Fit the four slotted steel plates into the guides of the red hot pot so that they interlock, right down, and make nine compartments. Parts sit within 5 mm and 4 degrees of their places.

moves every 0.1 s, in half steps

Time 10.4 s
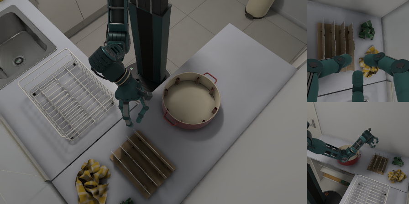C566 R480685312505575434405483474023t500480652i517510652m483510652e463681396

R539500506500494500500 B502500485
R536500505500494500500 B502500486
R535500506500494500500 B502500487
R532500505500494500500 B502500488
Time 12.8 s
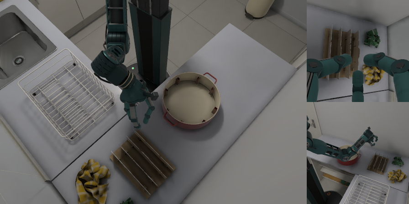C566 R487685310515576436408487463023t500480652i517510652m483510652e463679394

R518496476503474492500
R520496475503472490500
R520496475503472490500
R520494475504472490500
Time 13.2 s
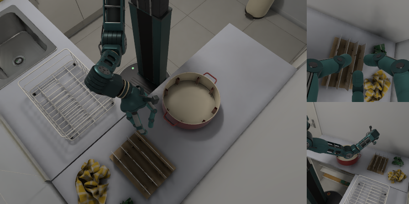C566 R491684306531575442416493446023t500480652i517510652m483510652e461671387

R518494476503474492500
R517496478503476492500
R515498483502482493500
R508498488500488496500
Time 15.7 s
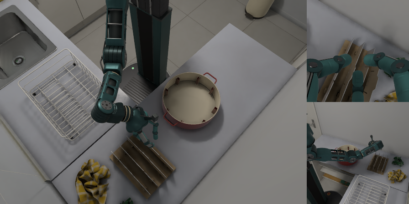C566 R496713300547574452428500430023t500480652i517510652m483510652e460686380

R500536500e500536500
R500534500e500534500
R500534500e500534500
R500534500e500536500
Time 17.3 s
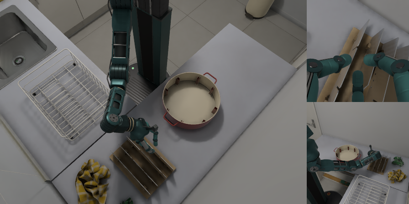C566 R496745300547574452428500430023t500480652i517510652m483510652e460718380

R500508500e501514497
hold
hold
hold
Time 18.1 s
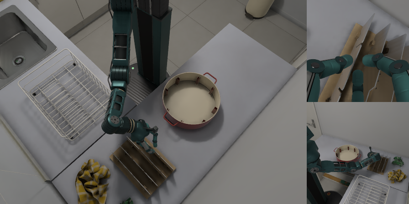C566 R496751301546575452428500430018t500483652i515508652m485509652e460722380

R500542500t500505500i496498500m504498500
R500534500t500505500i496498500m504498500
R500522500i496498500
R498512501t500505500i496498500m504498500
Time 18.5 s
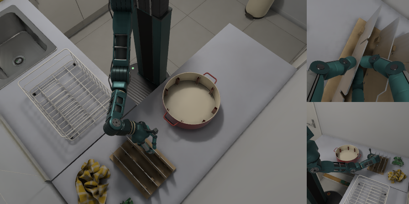C566 R496758301546575452428500430009t500488652i511506652m488507652e460724381

R498506501t500505500i496498500m504498500
Rt500499500i498499500m504498500
Rt500501499i498499499m501499499
Rt500512493i486492490m513493491
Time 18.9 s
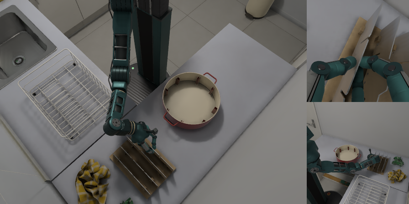C566 R496758301546575452428500430005t500489653i509505653m491505652e460724381

Rt500523487i474485480m524486481
Rt500528481i469482472m530483473
Ri471483475m528484476
Ri472484475
Rm528484475
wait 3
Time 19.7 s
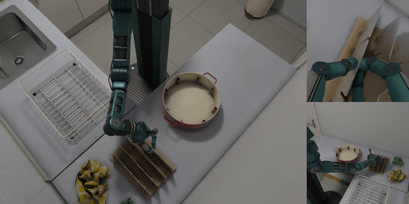C566 R496758301546575452428500430000t500491652i505503650m494503650e460724381

R500484500
R500466500
R500444500
R501428504
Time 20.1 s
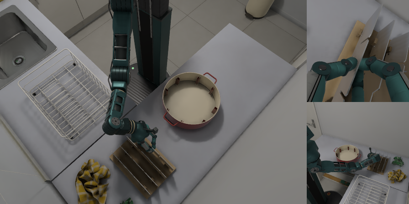C566 R496752301546575452428500430000t500491652i505503650m494503650e460722380

R516418518500504500500i471483474
R533418534500510500500
R554436554500518500500
R568458568499524498500
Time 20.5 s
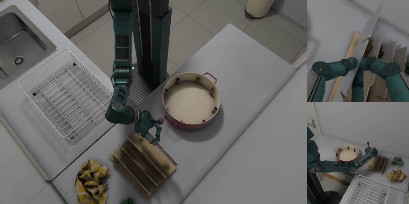C566 R500737305543575450424499435000t500491652i505503650m494503650e464726382

R570474569499528498500
R566482564499532498500
R556492555499536498500
R546502546500536500500t500522484m527485476
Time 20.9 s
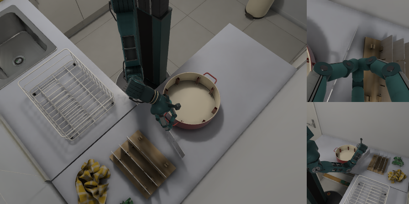C566 R516732321529574440410500457000t500494650i505503650m495503649e476738391

R542504541500536500500t500523484
R535504534502530499500t500500502i499499502m499500503
R517502517
Rt500502501m501500502
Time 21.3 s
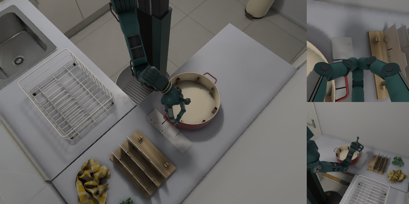C566 R523732328516575436403500476000t500492653i507504653m493504652e484743398

Rt500504498i495497497m504498498
R498500501500500500500t500505497i494497496m505497497
R502500499502502499500i494497497
R506504493505506496500t500501498i499499498m501499498
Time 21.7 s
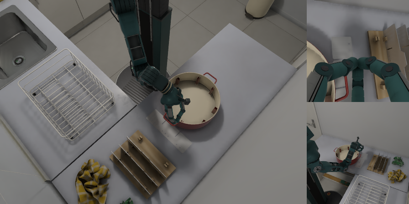C566 R523733328516575436403501476000t500492653i506504653m493504652e484742397

R509510486508510493500t500495500i504503500m496502500
R513514478510514487500t500492500i507504500m493504500
R517516472515518483500i507504500
R520520469519522482500
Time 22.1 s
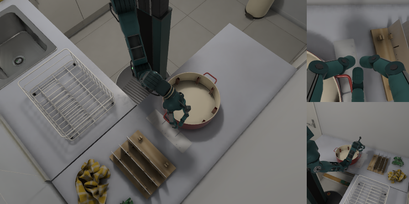C566 R525736323516579441401511487012t500485653i512507652m488507652e485741396

R521522466519524482500
R521524466518526480500
R521522466518526480500
R521522466518524480500
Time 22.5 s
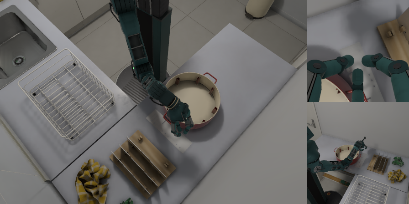C566 R530741316517585450404525509016t500484653i514508652m486508652e486738394

R521522466518524480500
R521522466518524480500
R521522466518524480500
R521522466520526479500
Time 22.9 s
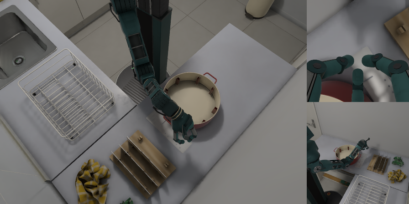C566 R535746309522589460412536531016t500484653i514508652m486508652e488734391

R521524466520526481500
R521524466519524482500
R520534469516522481500
R517560472515522483500
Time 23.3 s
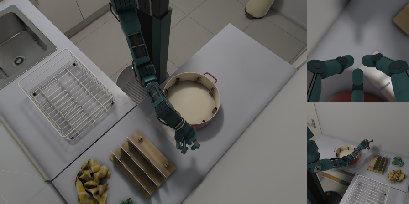C566 R540752302528591469425541552016t500484653i514508652m486508652e489728388

R513580478512518487500
R508580488
R502564495501502497500
R500542500
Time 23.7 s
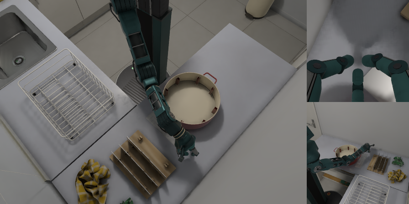C566 R542769299532591473432542560016t500484653i514508652m486508652e490727387

R498524501
R501512502
hold
hold
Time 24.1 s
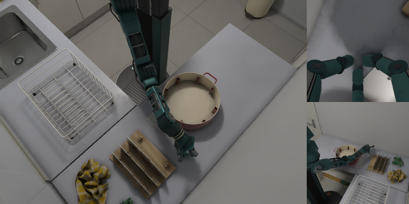C566 R542772299532591472432542560016t500484653i514508652m486508652e490727387

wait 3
R500500500
hold
hold
R500500500
R500506500
R500514500
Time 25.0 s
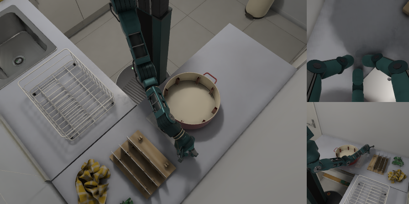C566 R542773299532591472432542560016t500484653i514508652m486508652e490727387

R500516500
R500514500
hold
Rm499501501
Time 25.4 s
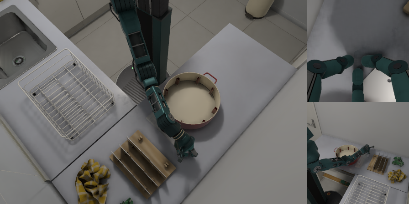C566 R542773298532590472433543560015t500484653i513508652m487508652e490726387

R496512506i501501501
R489514511i501501502
R480514514m497501502
R471512514i503502502
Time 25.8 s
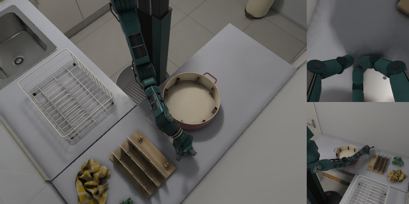C566 R540774300532590471432543560012t500484653i511506651m489507651e488730389

R467512509i505503503m495503503
R466514507
R464514508i506503503
R463514510m494503503
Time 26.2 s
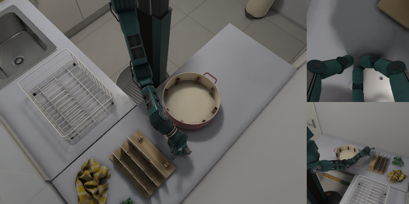C566 R534773301532590471433543560012t500484653i511507652m488507652e485735391

R463514510i507504503m494504503
R465514510m493504503
R466514511i507504503
R466514511i508504503m493504503
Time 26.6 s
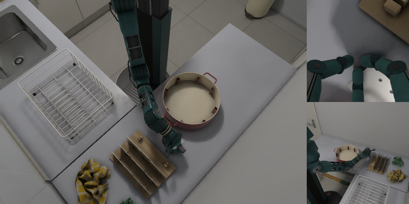C566 R528773303532590471433543560014t500484653i513507652m487507652e481739393

R466516511m493504503
R465514514
R465514516i508504503m493504503
R467516515
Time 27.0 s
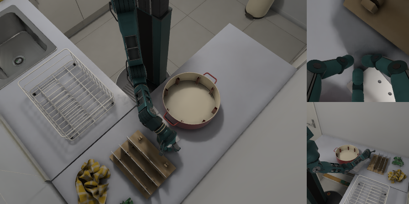C566 R522773306533590471433544560016t500484653i514508652m486508652e478742395

R468516517
R467516520
R475514514
R486514508
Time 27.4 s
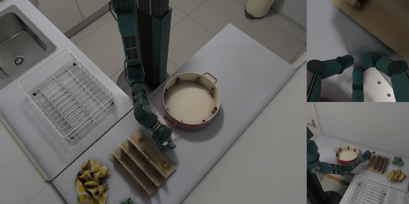C566 R517773308532590471433544560016t500484653i514508653m486508653e475745398

hold
hold
hold
R488514507
R477514513
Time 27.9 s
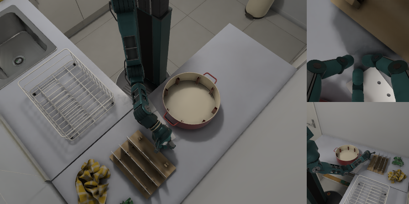C566 R516773308532590471433543560016t500484653i514508653m486508653e475746398

R471514518
R469512521m493504502
R472512522
R474512521
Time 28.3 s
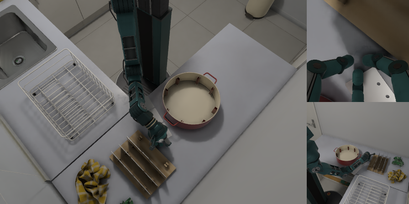C566 R511773312532590471433543560018t500484653i515509653m485509653e472749401

R474512521
R475512523i506503502m495503503
R475512525
R476512527i505503502
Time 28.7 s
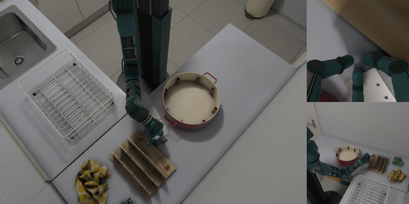C566 R506773316532590471433543560018t500484653i516509653m485509653e469752405

R479512528m496503502
R481512527i504502502
R481512527
R481512529i503502502
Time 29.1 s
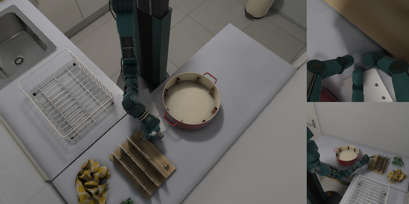C566 R502773321532590471433543560018t500484653i516509653m485508653e468755409

R481510529i503502501
R483510528i502501501
R489510522
R494510511m496502502
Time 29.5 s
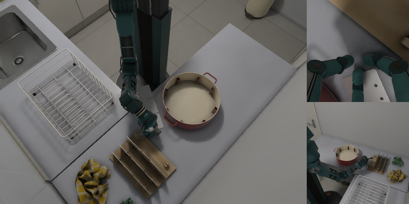C566 R500773326532590471432543560018t500484653i516509653m486508653e466757412

hold
Ri502501501
Rt500499500m495503502
R499502503t500493500i508504501m489506501
R499490503t500491500i511506501m485508501
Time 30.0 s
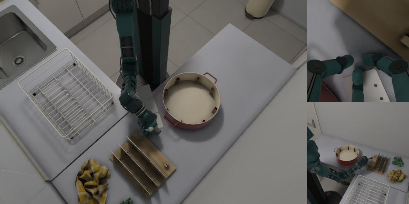C566 R499773326532590472432543560020t500482653i516509653m485509653e466757412

R499466503i511507500m485509501
R499444503i504502499m489506500
R498432516498498505500i499499499m501499499
R498428538496494510500i497498500m506497499
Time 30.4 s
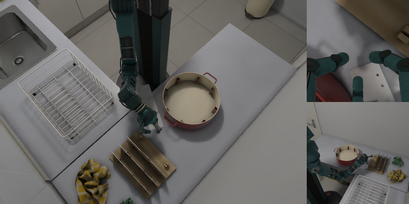C566 R499762328531591472431542559042t500475653i525514653m471517653e466755409

R496438560493490516500i497498500
R494456578490486519500m505497500
R496472583489486522500m502499500
R496478577491486521500
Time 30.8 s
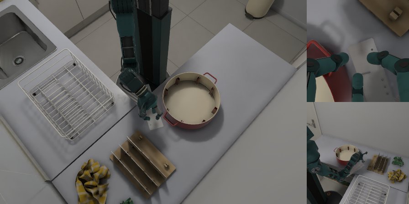C566 R497752343521592467421536550035t500475653i522513653m478513653e468757412

R495484562494488517500
R497488546496492512500
R498494529498496507500
hold
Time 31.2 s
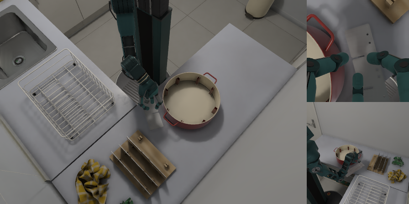C566 R496749353515592464415531544035t500475653i522513653m478513653e469758414

hold
hold
hold
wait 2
R497500499 B499500500
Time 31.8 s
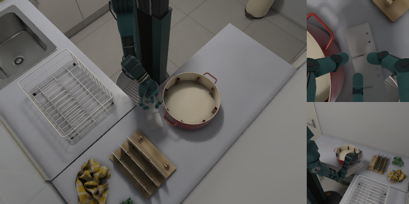C566 R496749354514592464415530544035t500475653i522513653m478513653e469758414

R497500497 B498500501
R496500495 B497500501
R495498493 B496500501
R493500492 B496500501
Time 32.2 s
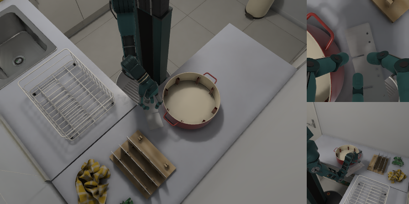C566 R496749354514592464415530543035t500475653i522513653m478513653e470758414

R493500492 B495500502
R490500491 B494500502
R489500489 B493500503
R489500487 B492500503
